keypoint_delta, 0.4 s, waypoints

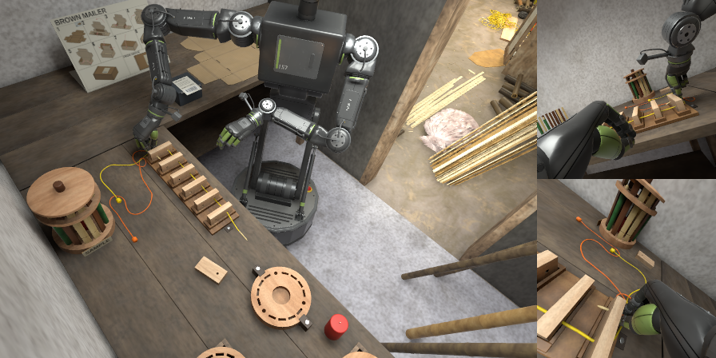R -353 962 884, 4 100 -4, -74 0 -68, 0, tips 14 41 125, 16 54 126, 6 44 74, -10 40 66, -22 39 59. L -92 926 902, -56 78 -29, 44 58 69, 0, tips 16 -41 124, 24 -50 125, 6 -50 125, -10 -41 60, -22 -40 55. Base. Camera 1001, 7 77 63, 100 -9 0

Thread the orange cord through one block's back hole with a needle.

R503500500503500496503500496t500503498i500497499m500500499r500500499l501500499 L500500500500500500500500500t500498499i500502499m500501499l500500500 B500500500
